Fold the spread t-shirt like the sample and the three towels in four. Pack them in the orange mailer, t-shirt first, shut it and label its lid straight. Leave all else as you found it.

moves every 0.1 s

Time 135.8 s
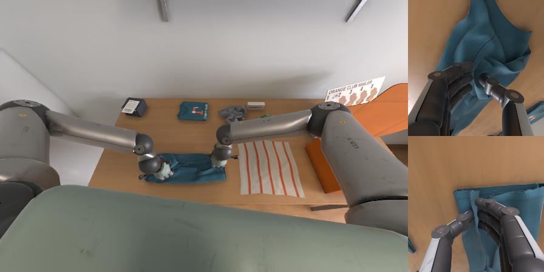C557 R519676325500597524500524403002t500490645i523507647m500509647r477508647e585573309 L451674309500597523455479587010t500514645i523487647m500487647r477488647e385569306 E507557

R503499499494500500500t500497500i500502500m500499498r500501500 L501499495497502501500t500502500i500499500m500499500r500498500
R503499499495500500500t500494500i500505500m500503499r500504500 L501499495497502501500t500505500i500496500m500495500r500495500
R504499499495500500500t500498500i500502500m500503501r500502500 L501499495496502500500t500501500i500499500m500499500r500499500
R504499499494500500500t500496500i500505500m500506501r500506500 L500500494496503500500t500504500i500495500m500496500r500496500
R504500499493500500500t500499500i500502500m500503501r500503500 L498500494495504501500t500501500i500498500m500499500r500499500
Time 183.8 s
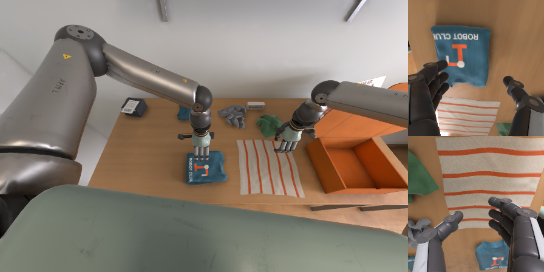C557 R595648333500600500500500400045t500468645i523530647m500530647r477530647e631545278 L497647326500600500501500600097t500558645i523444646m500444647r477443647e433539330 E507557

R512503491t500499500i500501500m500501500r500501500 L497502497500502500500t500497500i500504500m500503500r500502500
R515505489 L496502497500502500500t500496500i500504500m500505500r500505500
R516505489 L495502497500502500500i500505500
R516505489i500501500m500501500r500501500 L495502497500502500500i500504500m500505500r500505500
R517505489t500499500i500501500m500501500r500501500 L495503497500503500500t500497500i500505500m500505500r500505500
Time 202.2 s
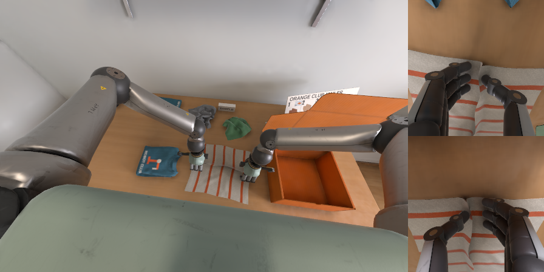C557 R557680306500600500484500401021t500480645i523519647m500519647r477519646e617568291 L492680319499600500516500599017t500518645i523483647m500484647r477484647e435561330 E507557

R499500496t500495500i500504500m500505500r500504500 L499499498t500504500i500496500m500496500r500496500
R499500497t500498500i500502500m500502500r500501500 L499499498t500502500i500499500m500499500r500498500
R499500497t500495500i500505500m500505500r500505500 L499500498t500503500i500497500m500497500r500497500
R499500497t500493500i500507500m500507500r500507500 L499501497501500499500
R499501498501500500500t500492500i500508500m500508500r500508500 L500501498t500502500r500498500
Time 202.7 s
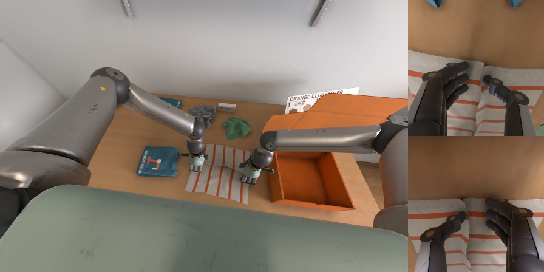C557 R557681305500600500484500401035t500473645i523526647m500526647r477526647e617568291 L492681318500600500516500599025t500522645i523479647m500480647r477480647e435562330 E507557

R499502499r500506500 L500502499501500500500
R499502499501500499500 L500502499501500500500
Rt500499500i500500499m500499500r500499500 L499501499
R499501500501500500500t500501500i500499500m500499500r500499500
R500501501m500498500 Lm500499500
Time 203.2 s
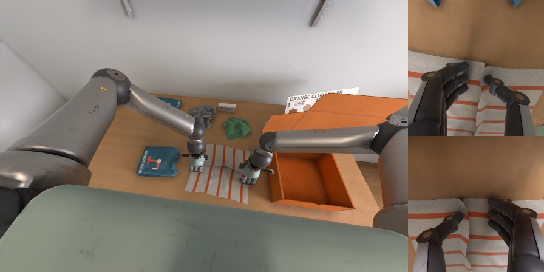C557 R557681305500600501484501401042t500469645i523529646m500529646r477529647e617569291 L492681319500600501516499599026t500523645i523479646m500480647r477479646e435562330 E507557

Rt500502500m500499500
R500501502t500505499i500498500m500497500r500497500 Li500499500
R500501503t500508498i500496499m500495499r500495499
R500501503t500508498i500495499r500495499 Lr500499500
R500500503t500507498m500495499r500495499 Li500498501r500498501
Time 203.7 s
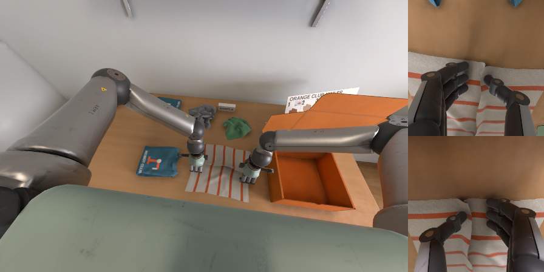C557 R557681306500600501484501401031t500476643i523525645m500525646r477525646e617569291 L492681319500600501516499599026t500523645i523479646m500479646r477479646e435562330 E507557

R500500502t500505499i500496500m500496500r500496500 Lm500498501
R500500502t500504499
Rt500504500i500497500m500497500r500497500 Lt500498500i500500501m500501500r500501500
R500500502i500497500m500497500r500497500 L499501500i500501500
Rt500500501i500499501m500498500r500498500 L499501501t500494498i500503499m500503499r500503499
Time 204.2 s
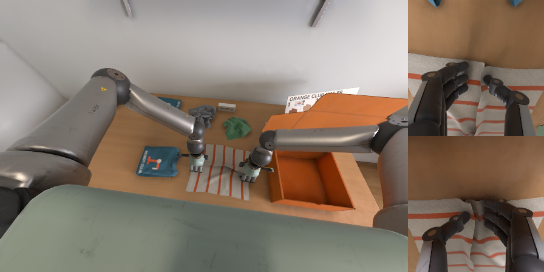C557 R557681308500600502484502401022t500481643i523521645m500521645r477521646e617569292 L492681319500600501516499599024t500521645i523479646m500479647r477480647e435562330 E507557

R500500502t500497502i500500501m500500501r500499501 L500501502t500491497i500505499m500505499r500505499
R500500502t500500502i500498501m500498501r500497501 L500501502
R500500502i500497501m500497501
Rt500503501r500496501 L500500501t500496500i500503500m500503500r500503500
R500500501t500503500i500496500m500496500r500496500 L500500502t500497500
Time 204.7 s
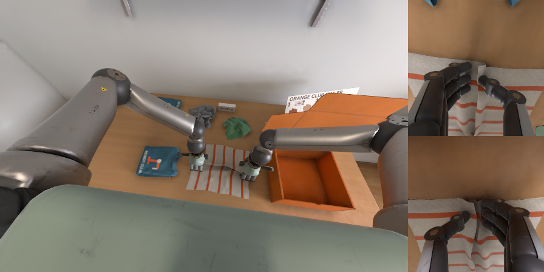C557 R557681308500600502484502401020t500481645i523519646m500518646r477518647e617569292 L492681320500600501516499599011t500513642i523484645m500484646r477485646e435562330 E507557

R500501502t500504500i500496500m500495500r500495500 L500500502i500502500m500502500r500502500
R500501502i500496500m500495500 L500500502t500497500i500503500m500503500r500503500
R500500502t500501500i500501500m500500501r500499500 L500500502
R500500502t500504499i500499500m500499500r500497500 L500500502m500503500r500503500
R500501502t500507497i500497499m500497498r500496498 Lt500497499i500502499m500503499
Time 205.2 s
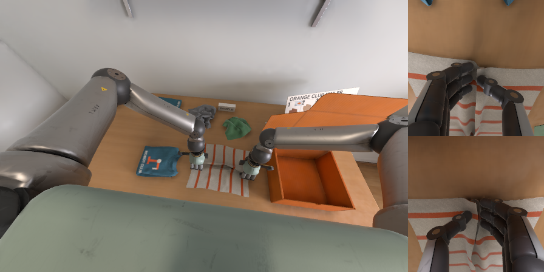C557 R557681309500600502484502401013t500484645i523516646m500515647r477514647e616569292 L492681321500600501516499599006t500511643i523487645m500487646r477488646e435562330 E507557

Rt500508497i500496499r500495498 L499500501t500497499i500502499m500503499r500503499
R500500501i500496499m500497499 L499500501
R500500501 L500500501
R500500501m500498500 L500500501i500502501m500501500r500501500
R500499500t500502500
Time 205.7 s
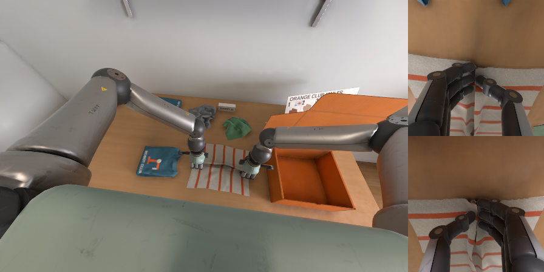C557 R557681310500600502484502401004t500491642i523512645m500512645r477510645e616569292 L492681322500600501516499599001t500508642i523489645m500489645r477490645e435562330 E507557

Lt500499500m500501500
Ri500499500m500498500r500498500 L499499499t500498500i500501500m500502500r500501500
R500498499499500500500t500502499 L499498499
R500497499i500499500m500497499 L500498500499500500500t500498500i500501500r500502500
R499497500499500500500t500503499i500499500r500498500 L500497500i500502500m500502500
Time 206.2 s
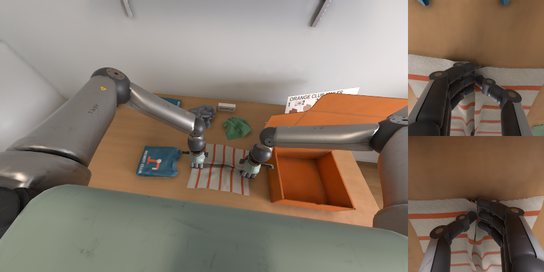C557 R558681310500600501484501401002t500492642i523511645m500512646r477509645e616568292 L492681322500600500515500599000t500507642i523491645m500491645r477491645e435562330 E507557

R499498499i500499500 Lt500498500
Lr500501500
Ri500499500 Li500502500m500502500r500502500
Rm500497499 Lt500497499m500503499
hold
Ri500499500 Lm500503499
Lt500497499i500501499r500501500
hold
R499501499499500500500t500503499 L499501499499500500500t500499500i500501500m500502500r500500501
R500503500 L500503500498500500500t500505502i500497501m500499501r500497501
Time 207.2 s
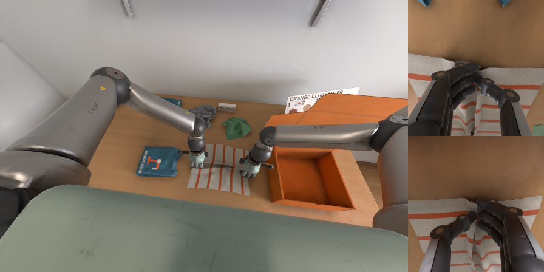C557 R557681310500600500484500401002t500492642i523509645m500512646r477508645e616568292 L492681322500600500516500599000t500505642i523494645m500492646r477494645e435562330 E507557

R500502500499500500500t500501500i500501500m500498500r500501500 L500503500t500508503i500495502m500497501r500495501
R499501499499500500500t500495502i500503501m500500501r500503501
Rt500491502i500506501m500503500r500507501 Lt500509502i500495501m500494501r500494501
Rt500492502i500504501m500502500r500505501 Lt500507502i500496501m500495501r500496501
Rt500490502i500507501m500506501r500507501 L499501500t500510502i500493501m500492501r500493501
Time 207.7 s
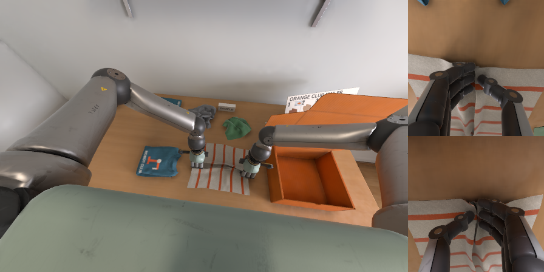C557 R558681311500600498484498401006t500489643i523512646m500512646r477511646e615568293 L493681322500600498516501599004t500512644i523490646m500490646r477489646e435562330 E507557

R500500499i500504501m500503501r500504501 Lt500507501m500494501r500495501
Rt500488502i500508502m500505501r500508501 Lt500511501i500491501m500491501r500492501
Rt500491502i500505501m500502500r500504500 Lt500508501i500494501m500494501r500495501
Rt500488501i500508501m500506500r500507500 Lt500510501i500492500m500492500r500492500
R499501498t500491501i500506500m500502500r500502500 Lt500508500i500494500m500493500r500493500
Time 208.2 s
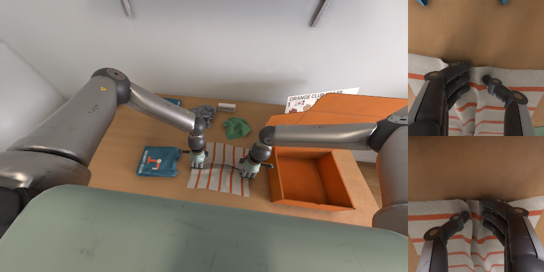C557 R558681311500600499484499401021t500479645i523519647m500518647r477519647e616568293 L493681323500600498516502599021t500520645i523482647m500482647r477483647e435562330 E507557

Rt500489501i500508500m500505500r500504500 L500501500t500508500i500493500m500493500r500493500
Rm500502500r500502500 Lt500509500i500493500m500493500r500493500
R500501499501500500500t500489501i500508500m500506500r500505500 L499501500t500507501m500495501
Rt500490501i500507500 Lt500499500i500501500m500499500r500499500
Lt500494499i500505500m500504500r500504500
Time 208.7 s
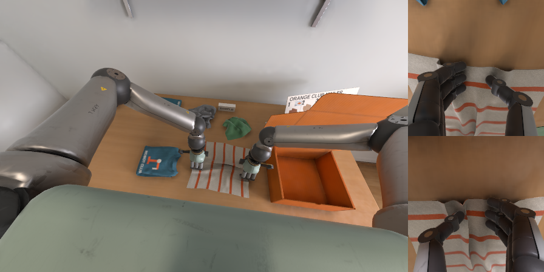C557 R557681310500600500484500401035t500471645i523527647m500523647r477524647e616568292 L493681323500600498516502599033t500526644i523475646m500475646r477475646e435562330 E507557

Rt500494500 Lt500490498i500507499m500506499r500507499
Rt500502500i500499500m500498500r500498500
Rt500508498i500496499m500496499r500496499 L500501500501500500500
Rt500512498i500493499m500494499r500494499 Lt500496499i500503500m500502500r500503500
Ri500495499r500496499 Lt500498500i500502500
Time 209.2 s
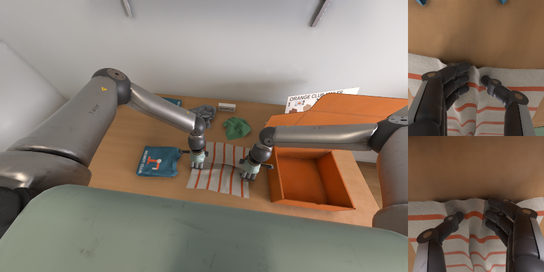C557 R558681310500600500484500401034t500472644i523528646m500523646r477523646e616568292 L493681323500600499516501599018t500517643i523482645m500481645r477482645e436562330 E507557

Rt500505500i500497500m500498500 Lt500501501i500500501m500500501r500500501
Rm500499500 L499500500t500505502i500497501m500498501r500497501
Rt500499501i500499501 Lt500508502i500495501m500496501r500495501
Li500495501m500496501r500495501
Rr500499501 Lt500506501i500495501m500496501r500495501
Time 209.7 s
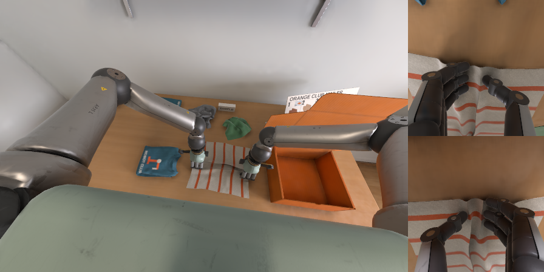C557 R558681310500600499484499401026t500476644i523525646m500520646r477521646e616568292 L493681323500600499516501599024t500521644i523480646m500479646r477480646e435562330 E507557

Rt500498501 Lt500505501i500496501m500496501r500495501
Rt500497501i500501501m500502501r500502501 Lt500507501i500494501m500495501r500494501
Rt500494501i500504500m500507501r500507500 Lm500494501r500494501
Rt500492500i500505500m500510500r500510500 Lt500506501i500495500
R499501499t500492500i500506500m500508500r500510500 Lr500496500
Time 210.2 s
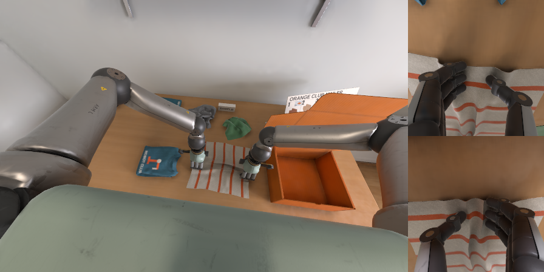C557 R558681310500600499484499401034t500473645i523527646m500525647r477525646e616568292 L493681323500600499516501599033t500526645i523475647m500475646r477475647e435562330 E507557

Rt500493500i500505500m500506500r500506500
Rt500494500
Rt500496500i500503500r500502500 Lt500499500i500501500m500500501r500501500
Rt500497501i500503501m500502500 Lt500495499i500503500m500502500r500504500
Lt500492498i500505499m500504499r500506499
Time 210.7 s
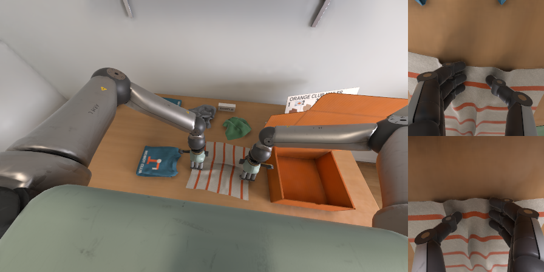C557 R557681310500600499484499401046t500466644i523531646m500530646r477530646e616569292 L493681323500600499516501599032t500526644i523474646m500476647r477474646e435562330 E507557

Rt500501500i500500501m500499500r500499500 Lt500492498m500504499
Rt500505500i500497500m500497500r500497500 Lt500495499
Rt500509498i500496499m500495499r500495499 Lt500499500i500501500r500502500
Ri500495499m500495499 Lt500501501
Rt500506499r500497500 Lt500502501i500500501m500500501r500500501
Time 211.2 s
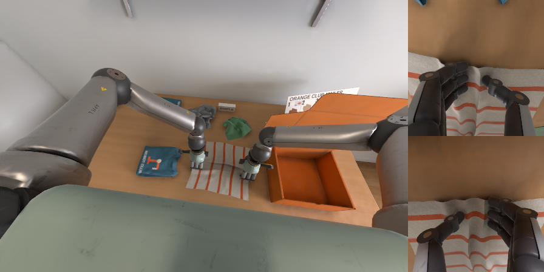C557 R557681310500600499484499401039t500471644i523529646m500528646r477528646e616569292 L493681323500600499516501599022t500519643i523478646m500479645r477479646e435562330 E507557

R500500499t500501500i500499500m500500501r500500501 Lt500503501i500499501m500499501r500499501
Rt500495501i500503501m500504501r500504501 Lt500506501i500497501m500496501r500497501
Rt500492502i500505501m500507501r500506501 Lt500507501i500496500m500495500r500495500
Ri500506501r500507501 Lt500507501m500494500
Rt500495501i500506501m500506501 Lt500506501i500496501m500495501r500495501
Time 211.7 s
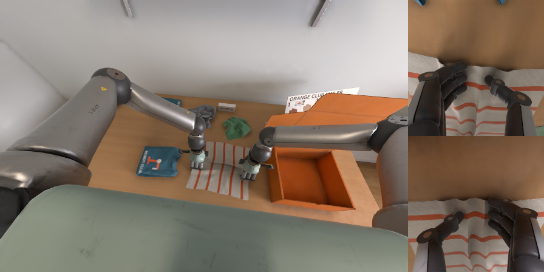C557 R558681310500600499484499401044t500469645i523530646m500530646r477530647e616568292 L493681323500600499516501599031t500525644i523476646m500476646r477476646e435562330 E507557

Rt500496500i500505501m500505500r500505500 Lt500505501i500497501m500496501r500496501
Rt500496500r500504500 Lt500505501m500497501
Rt500496500i500504500m500503500r500504500 Lt500506501i500496501m500495501r500495501
Rt500495500i500506500m500503500r500505500 Lt500506501
Rt500495500m500501500 L499501500t500507501m500494501r500495501
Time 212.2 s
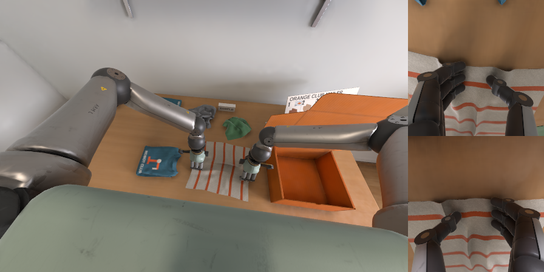C557 R558681310500600499484499401053t500464645i523534646m500535646r477535647e616568292 L493681323500600499516501599037t500527645i523473647m500473646r477473647e435562330 E507557

Rt500494500i500507500m500503500r500506500 Lt500508501i500494500m500493501r500494500
Rt500494500i500506501 Lt500509501r500494500
Lt500508501i500495500
Rt500494501i500506501m500504501r500504500 Lt500508501i500496500m500494500r500495500
Rt500493501i500507501 Lt500508500i500497500m500493500
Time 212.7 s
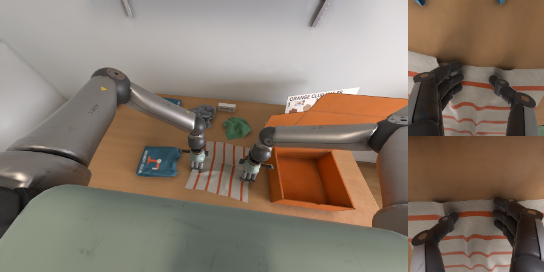C557 R558681310500600499484499401061t500459645i523538647m500538647r477541647e616568292 L493681323500600499516501599044t500532645i523468647m500470647r477468647e435562330 E507557

R499501498t500494500i500507500m500503500r500501500 Lt500509500i500496500m500492500r500496500
Rt500493500i500508500m500504500 Lr500499500
R500501498i500509499m500506499r500501500 L500501500t500508500i500496500m500493500r500498500
Rt500492500i500510500m500508500r500502500 Li500496500
L499501500t500509501i500495500m500493501r500496501
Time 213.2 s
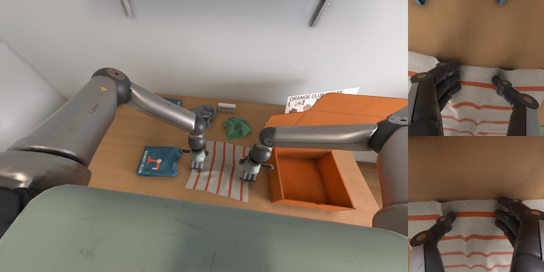C557 R558681310500600499484499401070t500454645i523547646m500542646r477542646e616569292 L493681323500600499516501599056t500537644i523464647m500463646r477466646e435562330 E507557

Rt500492499i500502500m500508500r500504500 L499501500
Rt500493499i500497500m500508499 Lr500495501
Lt500504500i500499500m500497500r500499500
R499500499t500501500i500497500r500503500 Lt500497500i500503500m500501500r500502500
Rt500504500m500502500 Lt500493499i500505499m500504499r500504499
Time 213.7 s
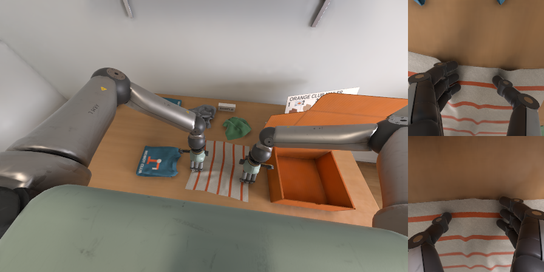C557 R558681310500600499484499401085t500447644i523548647m500550646r477545646e616569292 L493681323500600499516501599059t500538645i523461647m500462647r477465647e435562330 E507557

Rt500506501m500498501r500498500 Lt500491499i500506500m500505500r500505500
Rt500509501i500497500m500494501r500496500 Lt500492499i500505500r500505500
Rt500511500i500496500m500492501r500494500 Lt500495500m500504500
Lt500498500i500503500r500503500
Ri500497500m500495500r500496500 Lm500503500r500503500
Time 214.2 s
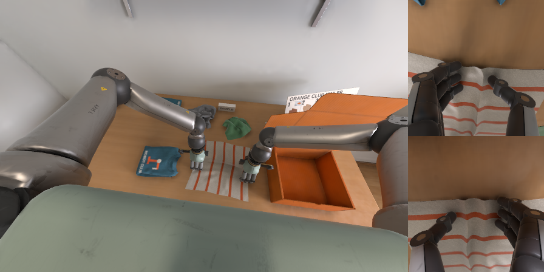C557 R557681310500600500484500401071t500457645i523544646m500546647r477541646e616569292 L493681323500600499516501599045t500530644i523467646m500467646r477470646e435562330 E507557

Rt500505500i500496500m500495500r500496500
Rt500503500m500495500r500496500 Lt500501500
Ri500497500
Ri500498500m500496500
Rt500501500i500498500m500497500r500498500
Rt500498500i500501500m500499500r500502500 Lt500503501i500499501m500499501r500498501
R500501500i500501500m500499500 Li500500501m500500501
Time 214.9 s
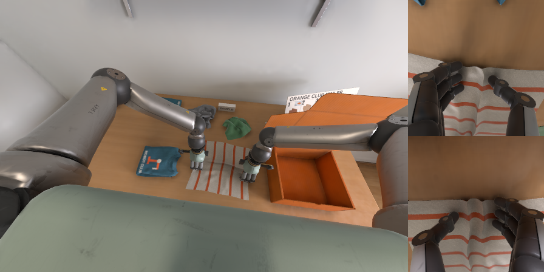C557 R557681310500600499484499401063t500460645i523540647m500541646r477537646e616569292 L493681323500600499516501599045t500531644i523468647m500468646r477471646e435562330 E507557

Rt500494500i500504500m500503500r500507500 Lt500507500i500496500m500496500r500493500
Rt500490500i500507500m500507500r500510500 Lt500510500i500492500m500492500r500489500
Rt500485500i500510500m500512500r500513500 Lt500511500i500491500m500491500r500487500
Rt500485500m500513500r500512500 Lt500510500i500492500m500491500r500489500
Rt500488500m500511500r500510500 Lt500508500i500494500m500493500r500491500
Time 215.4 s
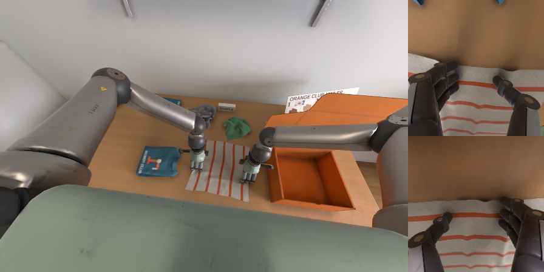C557 R557681310500600499484499401084t500449645i523548647m500550646r477549647e616569292 L493681323500600499516501599059t500539644i523461647m500463646r477462646e435562330 E507557

R500500499t500491500r500507500 Li500495500r500493500
Rt500495500 Lt500507501
Rt500496500i500502500r500501500 Lt500509501i500496500m500494501r500495500
Rt500496499i500503500
Ri500504500m500503500 Lt500510500i500496499m500494500r500496500
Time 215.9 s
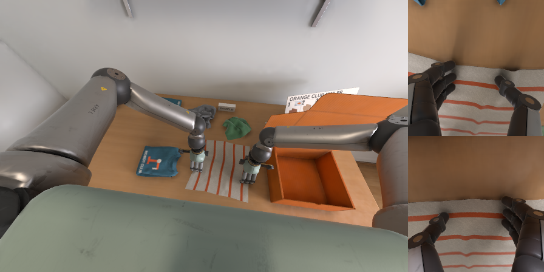C557 R558681310500600500484500401095t500442645i523551647m500555647r477555647e616569292 L493681323500600499516501599067t500543645i523457647m500458646r477455646e435562330 E507557

Rt500495499i500505500m500504500r500502500 Li500496500r500500501
Lt500509500i500498500m500494500r500503500
Rm500504500 Lt500504500i500501500m500498500r500501500
Rt500499500 Lt500496500i500504500m500503500r500502500
Rt500503501 Lt500491499i500505500m500506500r500503500
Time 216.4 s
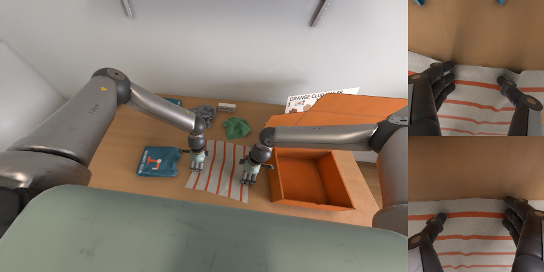C557 R558681310500600499484499401103t500438644i523556647m500558647r477556647e616569292 L493681323500600499516501599074t500547645i523455646m500455646r477455646e435562330 E507557

Rt500502501i500502500m500503499r500502500 Lt500489499i500505500m500506500r500504500
Ri500503500 Lt500493499
Rm500503499r500503500 Lt500496500i500503500m500504500
Rt500498500i500504500m500502500r500504500 L499501500501500500500t500501500i500500501m500501500r500501500
Rm500500501 Lt500507501i500496501m500497501r500498501
Rr500504500 Lt500510500i500494500m500494500r500496500
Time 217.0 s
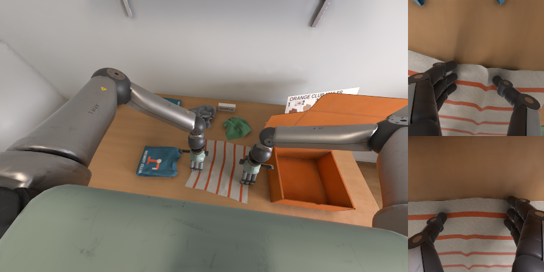C557 R558681310500600500484500401106t500438645i523560647m500562646r477559647e616569292 L493681323500600499516501599061t500538644i523459646m500460646r477457646e435562330 E507557

Rr500502500 Lt500509500i500494500m500494500
Rt500498500 Lt500506500i500495500m500494500r500496500
Li500496500m500495500
Rm500499500 Lt500503501
Rt500497501i500502500m500501500r500501500
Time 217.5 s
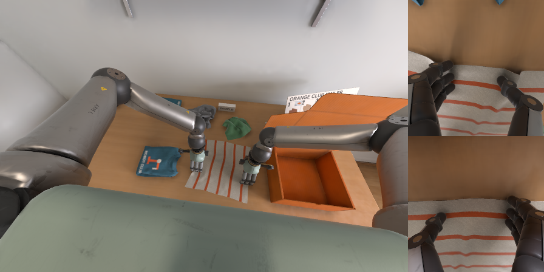C557 R558681310500600499484499401107t500437645i523561647m500561647r477561647e616569292 L493681324500600499516501599075t500547645i523453647m500454646r477454646e435562330 E507557

R500498499t500496501i500503500m500503500r500502500 L499499499t500505500i500496499m500494500r500495500
R500496499t500497500i500502500 L499497499i500497500m500496501r500496500
R499495500t500495500i500504500m500504500r500504500 L500495499t500507500i500497500m500496500r500495500
R499493499t500501500i500500499m500500499r500501500 L500493499t500501500i500502500m500502500r500501500
R499494498i500499500m500499500r500499500 L500494499499500500500t500498500m500503500r500502500
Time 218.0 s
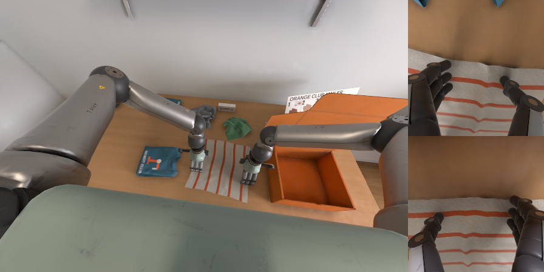C557 R558679310500600499484499401114t500432645i523564647m500564647r477565647e616568292 L493679323500600499516501599085t500552645i523450646m500450647r477450647e435561330 E507557

R500496499499500500500t500504500i500499500m500499500r500499500 L500496499t500496500i500502500m500501500r500502500
R500497500t500505500i500497500m500497500r500496500 L499497499499500500500t500495500i500504500m500503500r500504500
R499497500t500503500m500498500r500499500 Lt500499500i500502500m500501500r500501500
R499497499t500499500i500499500m500499500 L500498499t500497500i500503500m500503500r500502500
R499497499t500501500i500497500m500497500r500498500 L500497499t500500499i500503500r500502500
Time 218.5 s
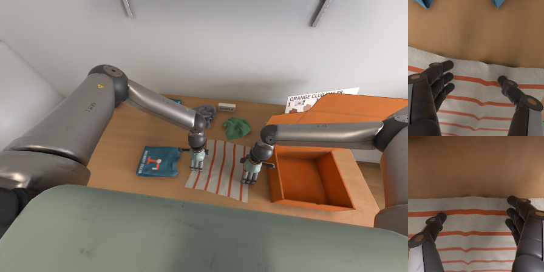C557 R558678310500600498484498401108t500436646i523561647m500562647r477562647e617567292 L493678323500600498516502599078t500548645i523454646m500453647r477453646e435560330 E507557

Rt500503500i500495500m500495500r500496500 Lt500497500i500505500m500505500r500505500
R499498499t500505499r500494500 L499498499t500496500i500505500m500506500r500505500e503495501
Rt500508499i500495500m500495500 L499498499t500492500i500505500r500505500e503495501
R500498499t500504499i500495500m500495500r500495500 Lt500490500i500505500m500506500r500505500e501500500
Rt500505500i500495500m500495500r500496500 L499499499499500500500t500495500i500505500m500505500r500505500
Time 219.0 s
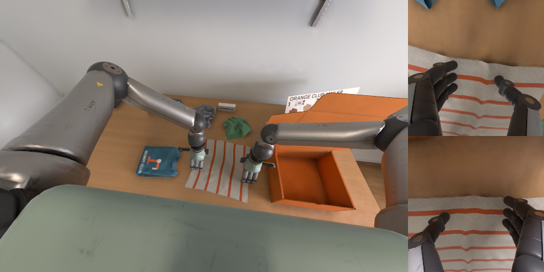C557 R558677310500600499484498401094t500443645i523554646m500555647r477555647e617566292 L493677323500600498516502599063t500540645i523461646m500460647r477460646e435558330 E507557

Rt500501500i500495500m500495500r500496500 Lt500495500i500505500m500505500r500505500
Rt500502500m500496500r500496500 Lt500496500i500505500m500505500r500505500
Rt500502500m500497500r500496500 Lt500499500i500500501m500501500r500501500
Rt500504500 Lt500495500i500502500m500502500r500502500
Rt500502500r500501500 Lt500499500
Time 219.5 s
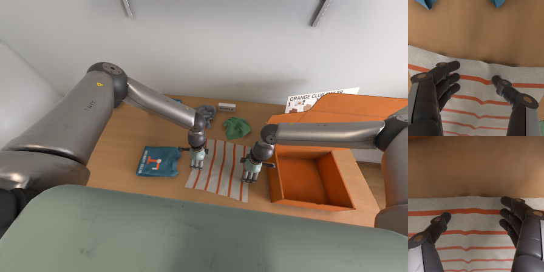C557 R558677310500600498484498401087t500446645i523550646m500550646r477551647e617566292 L493677323500600497516503599056t500537645i523464647m500464647r477464647e435558330 E507557

Rt500503500i500497500m500497500r500499500 Lt500498500
Rr500497500 L500499499501500500500t500499500i500501500m500501500
R498500500501500500500t500505500i500495500m500496500r500495500 L500500500502500500500
R498500500501501500500m500496500r500495500 L500500500502501500500t500496500i500502500m500502500r500502500
R499501499t500504500i500495500m500495500r500495500 L499501500t500499500i500501500r500501500
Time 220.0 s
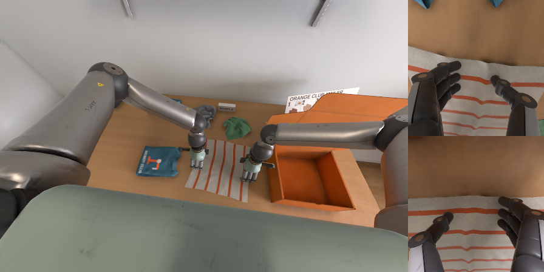C557 R557677310500600499484499401078t500450645i523546646m500546646r477546647e617566292 L493677323500600499517501599051t500534645i523467646m500465647r477465647e435558330 E507557

R500501500500501500500t500503500m500496500r500495500 L499502501501501500500t500499500m500501500
R500502500500502500500t500503500i500495500m500495500r500495500 L499502501500501500500t500496499i500502500m500503500r500503500
R499502500t500503500r500495500 L500502501500502500500t500499500i500501500m500502500r500501500
R499502500500502500500t500505500i500495500m500495500r500495500 L500502501500502500500m500501500
R499502500i500496500m500496500r500496500 L500502501500502500500t500496500i500502500m500502500r500502500
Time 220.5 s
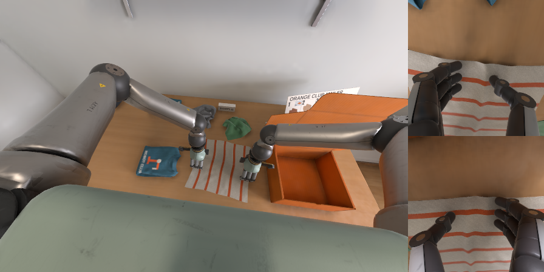C557 R557679310500600499480499402068t500455645i523540646m500540646r477540647e617567292 L493679325500600499519501598048t500533645i523468646m500467647r477467647e436559330 E507557

R499502500500502500500t500505500i500495500m500495500r500495500 L499502501t500499500i500501500
R500502499t500505500i500496500m500496500r500496500 L499503501500501500500m500501500r500501500
R500502499500501500500t500505500i500495500m500495500r500495500 L499502502500502500500t500496500i500503500m500503500r500503500e498506499
R500502500500501500500t500505500i500496500m500496500r500496500 L500501501t500499500i500502500m500502500e497506499
R499501500t500505500i500495500m500495500r500495500 L500501500t500497500r500502500
